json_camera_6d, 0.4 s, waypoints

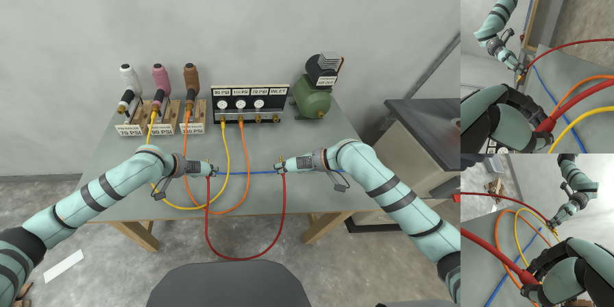R 170 52 612, -19 20 96, -98 -2 -19, 11, tips 13 27 104, 21 51 106, 6 51 105. L -71 61 604, 14 19 97, -99 10 13, 11, tips 12 -26 105, 20 -50 105, 6 -50 106. Base. Head -3 49. Camera 643, 1 -63 -78
{"right": {"position": [0.170, 0.052, 0.612], "rotation": [0.016, 0.979, -0.202, -0.981, -0.024, -0.193], "gripper": 0.011, "thumb": [0.013, 0.027, 0.104], "index": [0.021, 0.051, 0.106], "middle": [0.006, 0.051, 0.105]}, "left": {"position": [-0.071, 0.061, 0.604], "rotation": [0.071, 0.976, -0.205, -0.987, 0.098, 0.126], "gripper": 0.011, "thumb": [0.012, -0.026, 0.105], "index": [0.020, -0.050, 0.105], "middle": [0.006, -0.050, 0.106]}, "base": [0.000, 0.000, 0.000], "head": [-0.053, 0.855]}

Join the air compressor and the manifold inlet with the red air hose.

{"right": {"position": [0.176, 0.051, 0.617], "rotation": [0.008, 0.979, -0.202, -0.979, -0.034, -0.203], "gripper": 0.000, "thumb": [0.015, 0.047, 0.097], "index": [0.019, 0.041, 0.103], "middle": [0.005, 0.041, 0.101]}, "left": {"position": [-0.065, 0.059, 0.608], "rotation": [0.073, 0.977, -0.202, -0.987, 0.099, 0.124], "gripper": 0.000, "thumb": [0.015, -0.047, 0.097], "index": [0.019, -0.041, 0.102], "middle": [0.005, -0.039, 0.101]}, "base": [0.050, -0.076, -0.003], "head": [-0.051, 0.854]}
